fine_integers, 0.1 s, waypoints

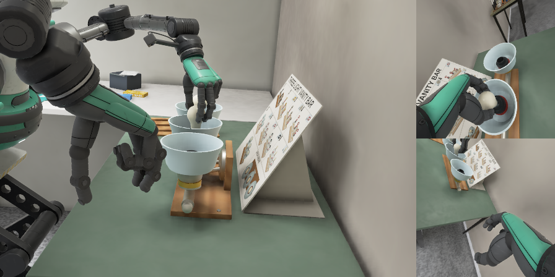R 425 -441 231, 0 -1 -100, 74 67 0, 62, tips 14 8 124, 23 85 125, 6 85 126, -10 40 66, -22 39 60. L 503 119 180, 0 1 -100, -57 82 1, 33, tips 14 -21 124, 24 -70 126, 6 -70 126, -10 -41 57, -22 -41 51. Base. Camera 534 -945 457, 0 95 -30, 100 2 6
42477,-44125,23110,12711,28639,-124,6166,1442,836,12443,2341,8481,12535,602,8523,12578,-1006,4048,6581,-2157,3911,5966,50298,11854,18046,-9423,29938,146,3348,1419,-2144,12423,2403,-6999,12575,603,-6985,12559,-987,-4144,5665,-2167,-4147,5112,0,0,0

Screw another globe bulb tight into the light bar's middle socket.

42445,-44105,23295,12649,28606,-108,6242,1452,848,12442,2338,8497,12535,598,8539,12581,-1021,4076,6520,-2062,3939,5989,50117,11840,18137,-2179,31402,47,1935,1613,-3737,12024,2275,-5913,12337,578,-6095,12309,-993,-4211,5601,-2153,-4208,5047,-1,4,-2
